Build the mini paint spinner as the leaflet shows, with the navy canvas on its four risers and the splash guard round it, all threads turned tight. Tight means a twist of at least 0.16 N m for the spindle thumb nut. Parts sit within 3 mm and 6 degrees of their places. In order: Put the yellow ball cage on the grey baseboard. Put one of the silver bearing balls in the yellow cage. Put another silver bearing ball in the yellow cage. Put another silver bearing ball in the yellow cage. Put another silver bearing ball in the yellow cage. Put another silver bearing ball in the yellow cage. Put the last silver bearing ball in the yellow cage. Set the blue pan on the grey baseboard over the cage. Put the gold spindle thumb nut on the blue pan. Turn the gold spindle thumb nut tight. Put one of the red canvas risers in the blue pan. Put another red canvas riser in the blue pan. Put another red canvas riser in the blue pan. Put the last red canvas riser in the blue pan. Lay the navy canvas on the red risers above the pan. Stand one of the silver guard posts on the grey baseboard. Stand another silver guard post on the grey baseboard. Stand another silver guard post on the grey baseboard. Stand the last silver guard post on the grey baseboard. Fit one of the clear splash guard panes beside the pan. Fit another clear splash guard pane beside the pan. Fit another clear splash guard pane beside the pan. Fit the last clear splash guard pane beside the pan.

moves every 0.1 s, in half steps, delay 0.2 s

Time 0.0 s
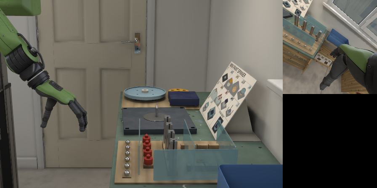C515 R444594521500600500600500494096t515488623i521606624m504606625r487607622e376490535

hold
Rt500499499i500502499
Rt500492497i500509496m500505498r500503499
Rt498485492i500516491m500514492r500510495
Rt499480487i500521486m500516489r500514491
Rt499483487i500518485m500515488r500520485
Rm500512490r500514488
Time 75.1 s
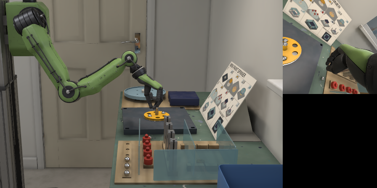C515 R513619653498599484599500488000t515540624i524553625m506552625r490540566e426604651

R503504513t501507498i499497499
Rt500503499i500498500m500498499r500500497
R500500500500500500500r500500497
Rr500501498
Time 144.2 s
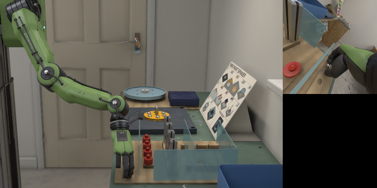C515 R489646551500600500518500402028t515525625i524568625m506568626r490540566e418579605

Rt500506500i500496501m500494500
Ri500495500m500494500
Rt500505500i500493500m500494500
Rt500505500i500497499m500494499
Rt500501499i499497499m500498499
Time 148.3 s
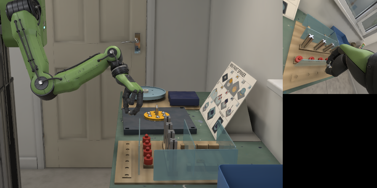C515 R491610604487597481583500445013t515532624i524561625m506560625r490542558e409590613

R500502506
hold
hold
hold
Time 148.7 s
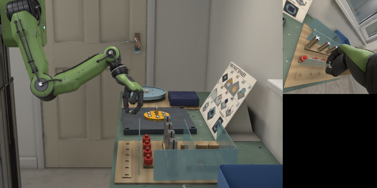C515 R491610607489597479587500451013t515532624i524561625m506560625r490542558e408591614

B500500506
B500500518
B500500533
R503498503 B500500545
R503498503499498501500 B500500555
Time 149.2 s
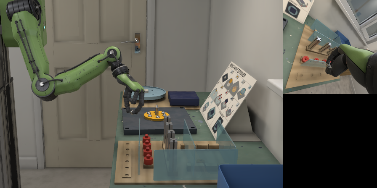C515 R493610610489597479588500453013t515532624i524561625m506560625r490542558e410591616

B500500564
R499500501500500500500 B500500570
B500500574
R500500503 B500500575
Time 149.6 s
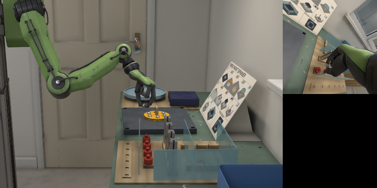C515 R505610632492597477595500469013t515532624i524561625m506560625r490542558e422591625

B500500576
B500500572
B500500566
B500500557
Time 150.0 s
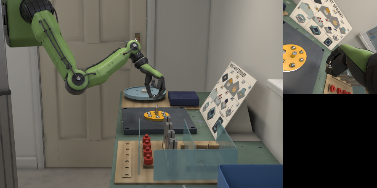C515 R515610667497597476600500490013t515532624i524561625m506560625r490542558e436591641

R499498499 B500500547
B500500536
R499500499 B500500523
B500500510
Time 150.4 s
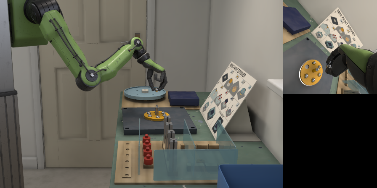C515 R518610695502597476600500508013t515532624i524561625m506560625r490542558e445591656

R500500497
hold
hold
Rt500507499i499496499m501498500
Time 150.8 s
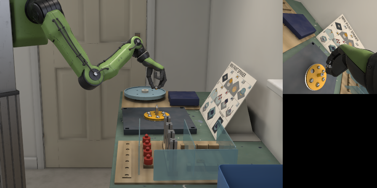C515 R518610702503597476599500512013t515532624i524561625m506560625r490542558e446591660

hold
hold
hold
hold
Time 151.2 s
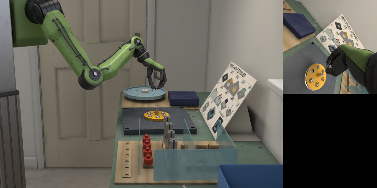C515 R518610702503597476599500512013t514532624i524561625m507560626r490542558e446591659

R500514500500498500500
R500532500500494500500
R499554501500490500500
R499566501500488500500
